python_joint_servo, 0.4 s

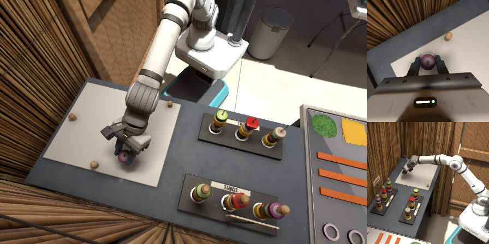R joints -17 42 67 -15 41 -153, 808 190 66, 54 -1 -84, -2 -100 1, 40. Torso joints 348. Camera 857 415 665, -39 -22 -89, -60 80 6
arm.servo_j([-0.299, 0.731, 1.175, -0.266, 0.712, -2.672])
arm.gripper.move(0.040)
torso.move(0.348)

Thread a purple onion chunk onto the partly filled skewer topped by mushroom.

arm.servo_j([-0.414, 0.582, 1.342, -0.305, 0.707, -2.601])
arm.gripper.move(0.038)
